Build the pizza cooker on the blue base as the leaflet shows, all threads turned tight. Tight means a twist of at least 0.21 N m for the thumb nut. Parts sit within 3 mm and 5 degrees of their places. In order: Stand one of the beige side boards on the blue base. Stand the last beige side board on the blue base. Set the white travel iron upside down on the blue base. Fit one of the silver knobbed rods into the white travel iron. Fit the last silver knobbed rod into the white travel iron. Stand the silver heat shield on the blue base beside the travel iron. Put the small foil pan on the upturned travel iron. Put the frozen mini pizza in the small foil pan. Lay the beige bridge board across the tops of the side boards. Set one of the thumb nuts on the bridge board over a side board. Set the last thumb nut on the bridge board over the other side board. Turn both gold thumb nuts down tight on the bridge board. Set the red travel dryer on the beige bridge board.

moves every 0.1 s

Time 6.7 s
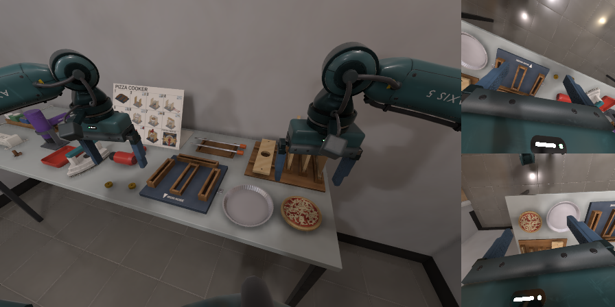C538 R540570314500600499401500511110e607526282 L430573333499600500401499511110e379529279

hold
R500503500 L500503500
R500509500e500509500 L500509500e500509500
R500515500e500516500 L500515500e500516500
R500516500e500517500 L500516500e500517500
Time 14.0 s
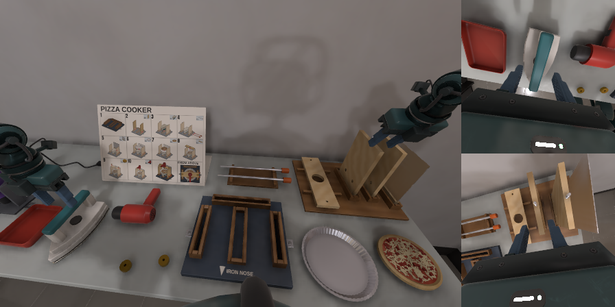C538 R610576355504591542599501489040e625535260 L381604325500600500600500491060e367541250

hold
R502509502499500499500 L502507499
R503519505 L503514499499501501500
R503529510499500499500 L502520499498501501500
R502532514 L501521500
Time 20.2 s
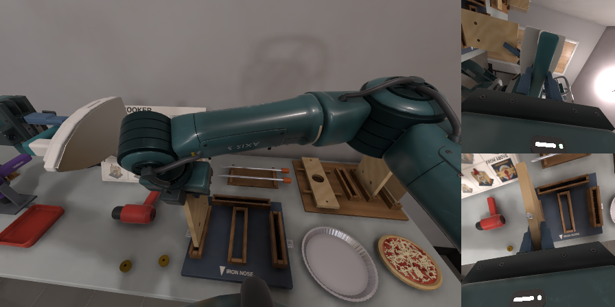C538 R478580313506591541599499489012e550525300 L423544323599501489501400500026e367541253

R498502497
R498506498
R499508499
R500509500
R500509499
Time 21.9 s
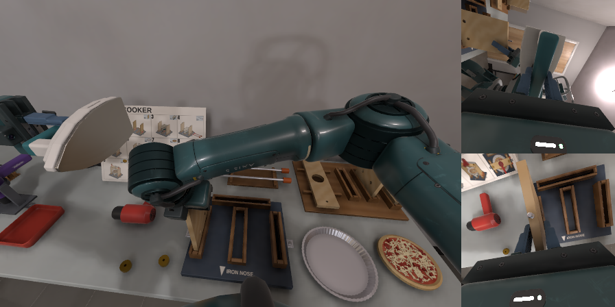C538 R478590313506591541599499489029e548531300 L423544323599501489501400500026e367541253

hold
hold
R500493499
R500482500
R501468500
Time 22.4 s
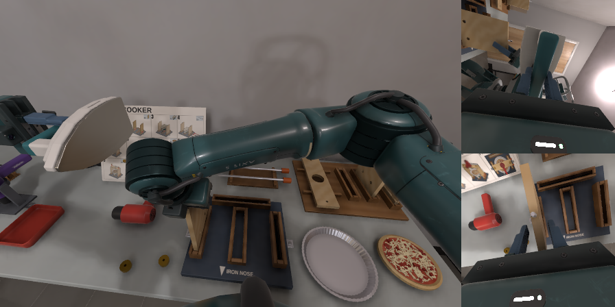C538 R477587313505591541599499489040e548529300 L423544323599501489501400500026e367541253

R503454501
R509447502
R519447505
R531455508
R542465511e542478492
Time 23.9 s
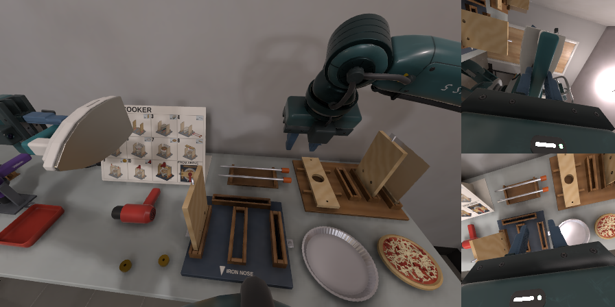C538 R541559330504591541599500490040e608522280 L423543323599501489501400500026e367541253

R557503515
R557503515
R556503515
R556503515
R556503515
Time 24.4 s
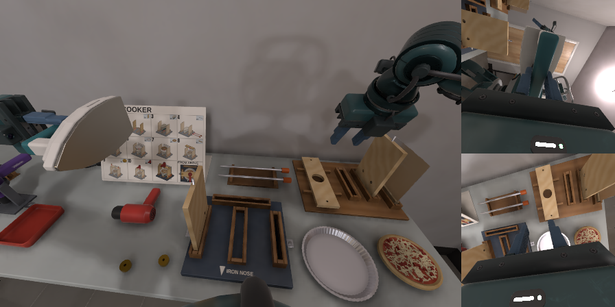C538 R571561338504591540599500490040e621529265 L423543323599501489501400500026e367541253

R556503514
R556504514
R556506515
R555511515
R554514514
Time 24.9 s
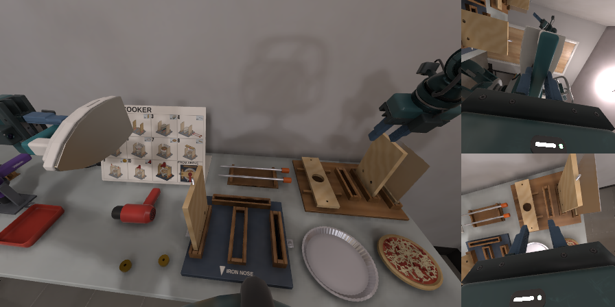C538 R600564345504591540599500490040e627533257 L423543323599501489501400500026e367541253

R552518514
R551522514e502505496
R544523512
R534519509
R520513505
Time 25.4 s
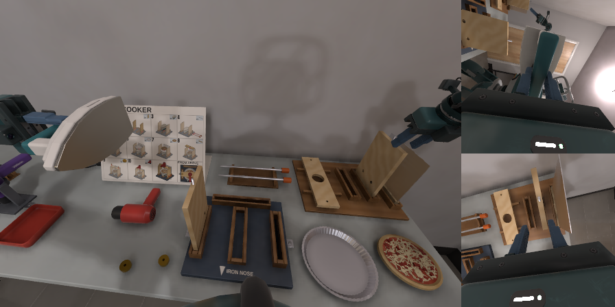C538 R624575352504591540599500490040e628536256 L423543323599501489501400500026e367541253

R508506502
R502501500500500500500
hold
hold
R499508505
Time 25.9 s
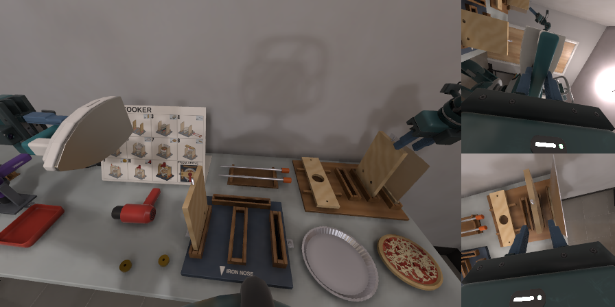C538 R626576352504591540599500490040e628537256 L423543323599501489501400500026e367541253

R499517510
R500528514
R502531515
R501529513
R501522510
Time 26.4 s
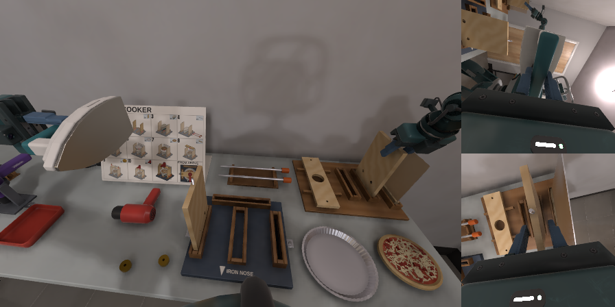C538 R626589358504592540599500490040e625541261 L423543323599501489501400500026e367541253

R501511505
hold
R500499500
R500500500501501500460
hold
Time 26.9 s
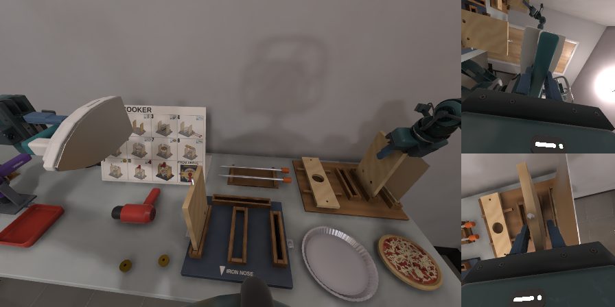C538 R627592360505591541599500489032e624542262 L423543323599501489501400500026e367541253

R500500500500500500500
hold
hold
hold
hold
hold
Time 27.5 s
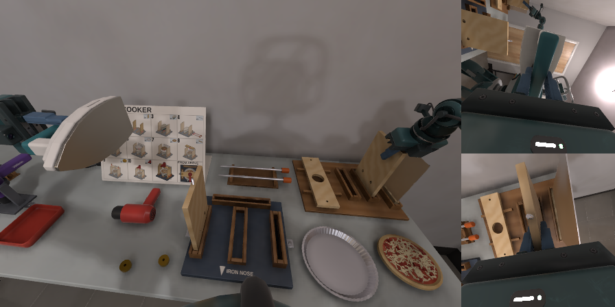C538 R627592360505591540599500489012e624542262 L423543323599501489501400500026e367541253

R500489500
R499477499
R494463497
R488456492
R477455486
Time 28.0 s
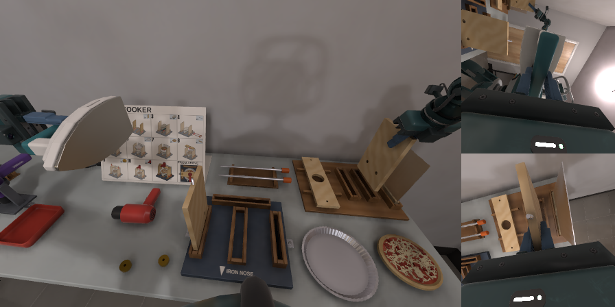C538 R623577358505591540599500489012e625538262 L423543323599501489501400500026e367541253

R467460481
R460465477e505487488
R458468476e503487492
R456475474e502490494
R453482473e501493496
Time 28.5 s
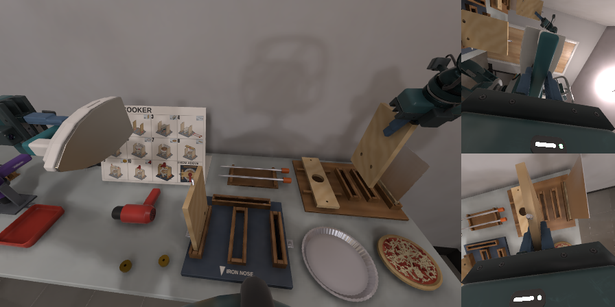C538 R602561346505591541599499489012e627532257 L423543323599501489501400500026e367541253

R451492472e501496497
R450500472e499497501
R449506472e498499504
R449509472e496497507
R449511472
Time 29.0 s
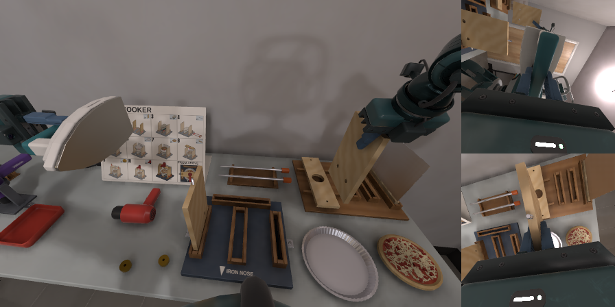C538 R576562332505591541599499489012e626530258 L423543323599501489501400500026e367541253

R451512472
R451514472
R452515472
R453518473
R453520473
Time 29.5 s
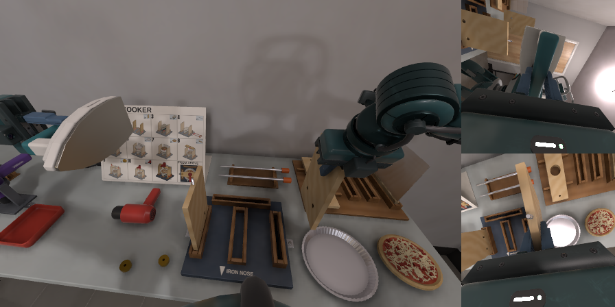C538 R551570317505591541599499489012e619529269 L423543323599501489501400500026e367541253

R454521474e474498532
R456522475e471498532
R465519480
R476514486 L500498500500500498500
R488507492
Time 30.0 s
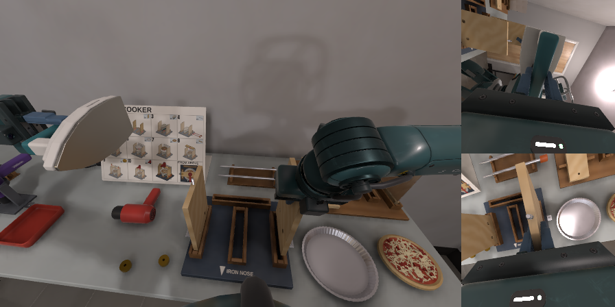C538 R533579307505591541599499489012e606529283 L423543324599500489500400500026e367541253

R496502497
L500499499
R500499500
R500500500
R500504499
R500508499501500500500
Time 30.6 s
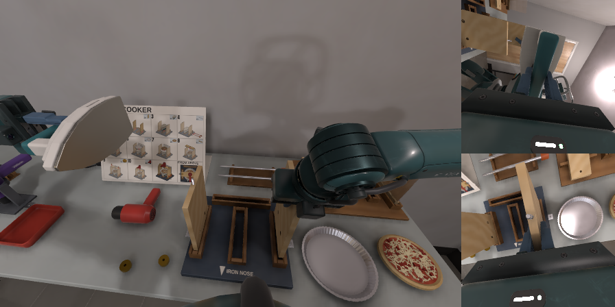C538 R532581307505591541599500489012e605530284 L423543323599500489500400500026e367541253

R500510499
R501510500
R501511500
R500512500
R500513499
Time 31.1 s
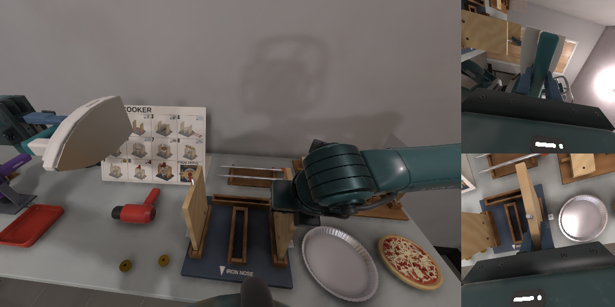C538 R532587307505591541599500489012e605534285 L423543323599500489500400500026e367541253

R500512499
R500508499
hold
hold
R500501500500500500528
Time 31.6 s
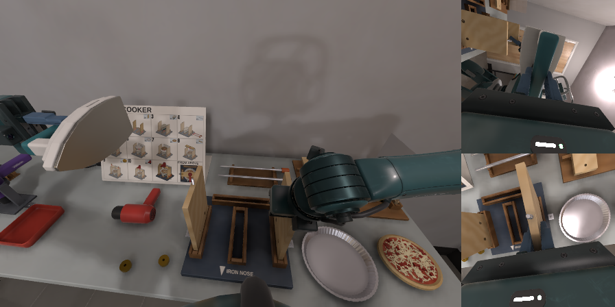C538 R532590307505591541599499489013e605536285 L423543323599500489500400500026e367541253

hold
hold
hold
hold
hold
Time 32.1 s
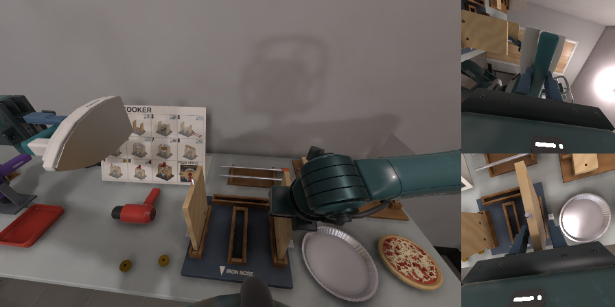C538 R532590307505591541599499489040e605536285 L423543323599500489500400500026e367541253

R500498500
R500491500
R500480500
R500466500500500501500
R500456500499499504500e506478491 L502498500
